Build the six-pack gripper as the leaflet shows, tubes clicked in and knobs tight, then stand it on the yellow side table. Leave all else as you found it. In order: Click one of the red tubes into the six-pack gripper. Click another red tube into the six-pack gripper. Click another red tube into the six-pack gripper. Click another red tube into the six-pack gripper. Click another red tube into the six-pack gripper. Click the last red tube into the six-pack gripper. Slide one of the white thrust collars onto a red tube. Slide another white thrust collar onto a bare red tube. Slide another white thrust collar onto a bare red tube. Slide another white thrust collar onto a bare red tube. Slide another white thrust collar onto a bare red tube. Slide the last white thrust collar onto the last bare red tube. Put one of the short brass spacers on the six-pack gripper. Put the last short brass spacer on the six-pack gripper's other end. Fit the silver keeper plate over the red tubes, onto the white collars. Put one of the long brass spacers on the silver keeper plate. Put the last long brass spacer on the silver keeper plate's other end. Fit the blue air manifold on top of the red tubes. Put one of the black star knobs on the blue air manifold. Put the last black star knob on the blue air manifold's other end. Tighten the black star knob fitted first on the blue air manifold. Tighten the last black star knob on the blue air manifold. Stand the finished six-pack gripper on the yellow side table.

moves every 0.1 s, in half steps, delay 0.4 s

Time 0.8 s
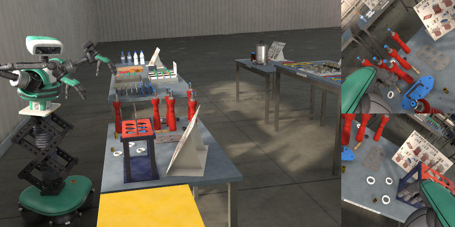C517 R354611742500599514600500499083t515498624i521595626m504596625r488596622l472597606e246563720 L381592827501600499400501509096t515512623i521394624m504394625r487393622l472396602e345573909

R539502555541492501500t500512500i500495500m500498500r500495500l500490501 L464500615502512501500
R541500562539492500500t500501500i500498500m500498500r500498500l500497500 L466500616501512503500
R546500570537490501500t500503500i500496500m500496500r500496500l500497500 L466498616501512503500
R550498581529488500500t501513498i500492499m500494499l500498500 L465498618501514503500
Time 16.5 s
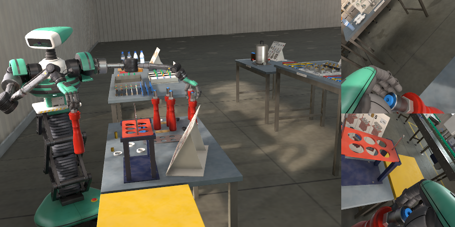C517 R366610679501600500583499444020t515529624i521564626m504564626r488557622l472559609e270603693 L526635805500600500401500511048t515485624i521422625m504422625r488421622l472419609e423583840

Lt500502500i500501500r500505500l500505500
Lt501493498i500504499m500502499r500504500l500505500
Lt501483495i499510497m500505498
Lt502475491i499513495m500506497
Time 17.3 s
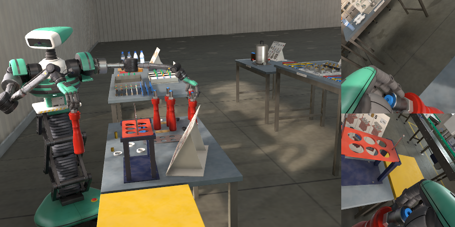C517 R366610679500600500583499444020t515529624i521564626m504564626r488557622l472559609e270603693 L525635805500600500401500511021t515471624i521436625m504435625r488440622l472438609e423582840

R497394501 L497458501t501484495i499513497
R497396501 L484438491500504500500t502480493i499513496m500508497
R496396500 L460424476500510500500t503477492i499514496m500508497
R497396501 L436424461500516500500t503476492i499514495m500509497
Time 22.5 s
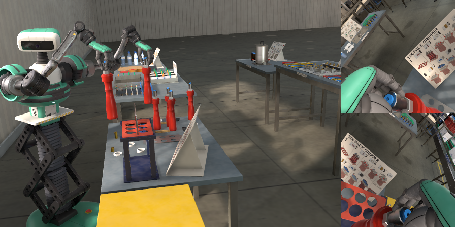C517 R421560667500600500600500495020t516528625i520563626m504563625r488557622l472559609e344570635 L454570778500600500404500530020t515471624i522436626m504436626r488442622l472440609e389576835

B535473555
Li498516494m501509496 B531476549
B527479543
B522482535
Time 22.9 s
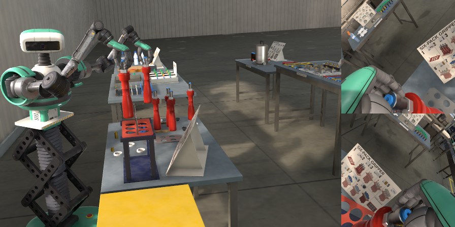C517 R441560669500600500599500513020t516528624i520563626m504563625r488557622l472559609e371570625 L453571784500600500401500512020t515471624i522436626m504436626r488442622l472440609e378576829

B517486527
B512490519
B507494511
hold
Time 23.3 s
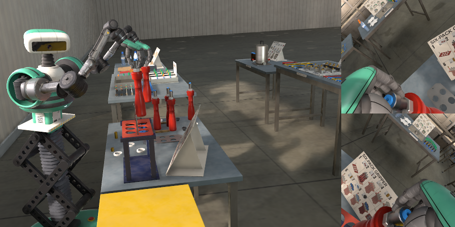C517 R454561673500600500597500525020t516528624i520563626m504563625r488557622l472559609e390570620 L452571789500600500400500500020t515471624i521436626m504436625r488442622l472440609e372576824

Rt500524492i500485495
hold
hold
hold
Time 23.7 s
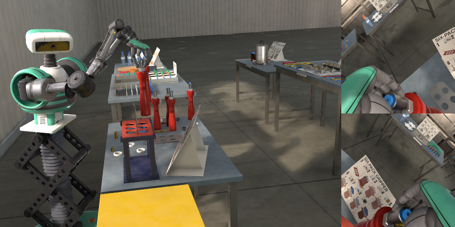C517 R458560675500600500596500529020t516528624i520563626m504563625r488557622l472559609e395570619 L452571790500600500400500496020t515471624i521436626m504436625r488442622l472440609e370576822

R469492467500504500500e483490460 L496484455499508497500
R437484435500510500500t502523492e458478416 L493470412498518495500
R416480413500512500500e438470392 L491462382499522493500
R413482409500512500500e426464395 L490460380499522493500e572502462
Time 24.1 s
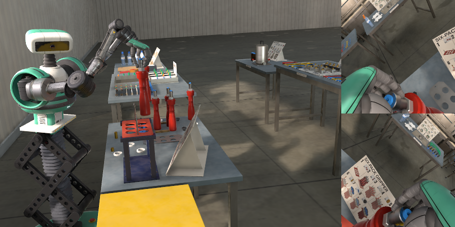C517 R457560675500600500596500529020t515529624i522563626m504564625r488557622l472559609e395570619 L451571790500600500400500496020t515471624i521436626m504436625r488442622l472440609e370576822

R416484413499512502500e416464402 L491464382498522495500e559484465
R418478418501512503500e408462411 L492462389498522495500e554470462
R417480420501512503500e414480427 L491468391498522495500e550470461
R415482419501512503500e413490435 L492470389496522494500e550474456
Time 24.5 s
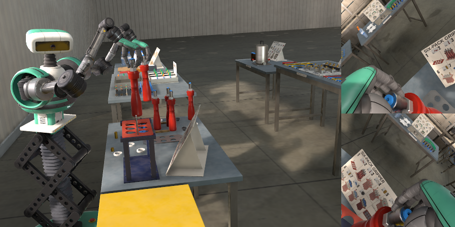C517 R444558661501600500598499522020t515529624i522563626m504564625r488557622l472559609e385565601 L450565771504600499400504509020t515471624i521436626m504436625r488442622l472440609e383579816

R416484417499512502500e413496444 L492470385496522494500e550476450
R422482420499512502500e418500453 L493474383496522494500e544470450
R449488447 L493478383498522495500e541470451
R478492480 L491482387496522494500e541476446
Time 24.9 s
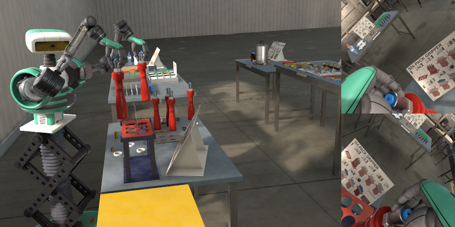C517 R428555645501600500599499514020t515529624i522563626m504564625r488557622l472559609e367560586 L449559749507600497403508524020t515471624i521436626m504436625r488442622l472440609e393573808

L493486388496524494500e545488437
R501498503 L495494388496522494500e542490433
Rt503522492 L494492384497522492500
L491494382497522492500
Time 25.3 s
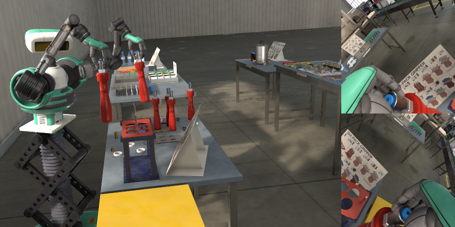C517 R417553634500600500600500508020t515529624i522563626m504564625r488557622l472559609e356560579 L448554725510599494408512538020t515471624i521436626m504436625r488442622l472440609e403567797

L488498383497522492500
L490498384496522494500
Rt503524492i498484494 L494500386496522494500
L495504388496522494500
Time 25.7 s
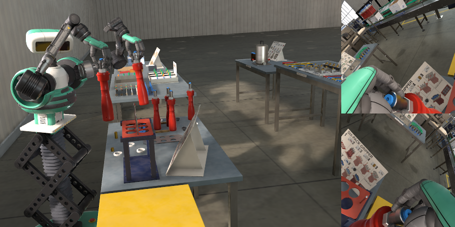C517 R418553634500600500600500508020t515528624i522563626m504564625r488557622l472559609e356560579 L447554702513599491416516552020t515471624i521436626m504436625r488442622l472440609e411564783

L494514404496518494500
L494522425496514494500
L496520459497508497500
hold
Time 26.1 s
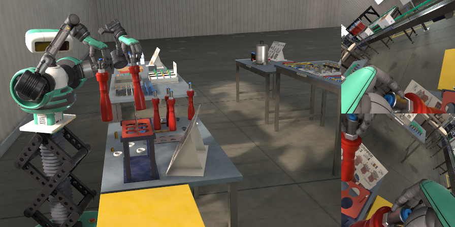C517 R418553634500600499600500508020t516528624i521563626m504564625r488557622l472559609e356560579 L446554678514598487425519564020t515471624i521436626m504436625r488442622l472440609e415562768

hold
hold
hold
hold
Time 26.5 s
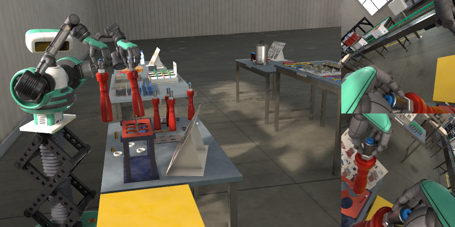C517 R417553633500600500600500508020t516528624i520563626m504564625r488557622l472559609e356560579 L445558667516598485430522568020t515471624i521436626m504436625r488442622l472440609e416563762

hold
R499496502 L497496503
hold
Rt501524492
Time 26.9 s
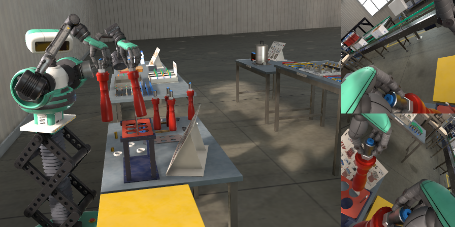C517 R418553634500600500600500508020t516528624i520563626m504564625r488557622l472559609e356560579 L446558668516598485430522568020t515471624i521436626m504436625r488442622l472440609e416564763

hold
L497496501
hold
L499508502497500497500
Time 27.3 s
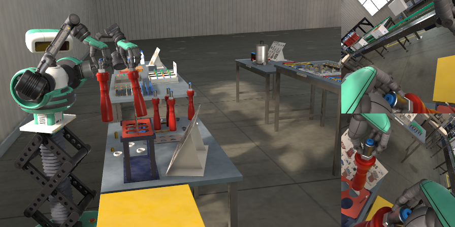C517 R418553634500600500600500508020t516528624i520563626m504564625r488557622l472559609e357560579 L445558668516598485430522568020t515471624i521436626m504436625r488442622l472440609e416564763

L499534502495500496500
L502554501495500496500
L503562499
L503550499e501534512
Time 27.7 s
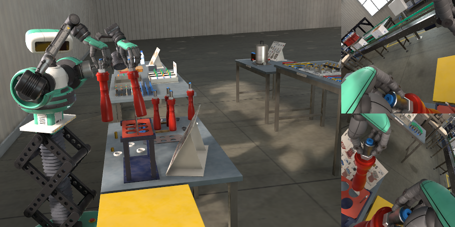C517 R418553634500600500600500508020t515528624i520563626m504564625r488557622l472559609e357560579 L445558668516597484430523568020t515471624i521436626m504436625r488442622l472440609e416564763

L501536498e501528507
L498520499
hold
hold
